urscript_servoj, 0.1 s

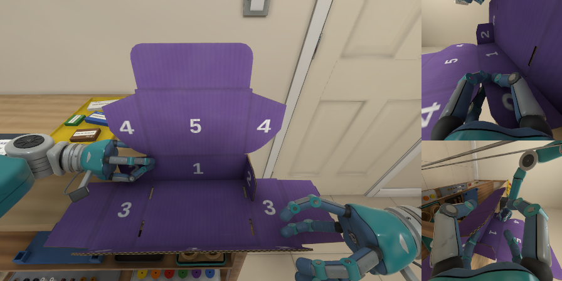R joints -9 31 -23 106 99 -67 -44, 252 -120 77, -3 96 -28, 71 22 67, 69, tips 0 -42 123, 41 0 123, 0 41 123, -42 0 123. L joints 12 9 2 71 88 -83 -50, 428 136 62, 12 -97 -20, -73 5 -68, 1, tips 0 8 121, 8 0 122, 0 -7 122, -6 0 123. Torso joints 606. Base. Head 0 40. Camera 160 0 350, 76 0 -64, 0 -100 0
servoj([-0.1561, 0.5387, -0.3970, 1.8424, 1.7357, -1.1614, -0.7609]) # right
rq_move(115) # right
set_thumb([0.000, -0.042, 0.123]) # right
set_index([0.041, 0.000, 0.123]) # right
set_middle([0.000, 0.041, 0.123]) # right
set_ring([-0.042, 0.000, 0.123]) # right
servoj([0.2179, 0.1638, 0.0395, 1.2310, 1.5370, -1.4504, -0.8730]) # left
rq_move(252) # left
set_thumb([0.000, 0.008, 0.121]) # left
set_index([0.008, 0.000, 0.122]) # left
set_middle([0.000, -0.007, 0.122]) # left
set_ring([-0.006, 0.000, 0.123]) # left
set_torso([0.606])
set_base([0.000, 0.000, 0.0000])
set_head([0.0007, 0.7008])

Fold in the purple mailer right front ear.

servoj([-0.0864, 0.5045, -0.4020, 1.7016, 1.7552, -1.1835, -0.8261]) # right
rq_move(114) # right
set_index([0.042, 0.000, 0.123]) # right
servoj([0.2138, 0.1628, 0.0363, 1.2303, 1.5229, -1.4401, -0.8759]) # left
rq_move(255) # left
set_thumb([-0.001, -0.012, 0.107]) # left
set_index([-0.024, -0.003, 0.094]) # left
set_middle([-0.001, 0.029, 0.083]) # left
set_ring([0.031, -0.002, 0.082]) # left
set_base([0.000, 0.000, -0.0002])
